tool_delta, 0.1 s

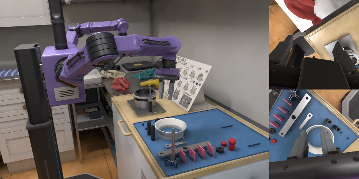R 118 338 890, -11 97 -22, -91 -1 41, 30. L -92 275 1624, 0 100 0, 89 0 -46, 94. Base. Camera 567, -1 32 95, 100 5 0

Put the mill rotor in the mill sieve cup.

R560469524497506516500 L500500500500500500500 B500500500
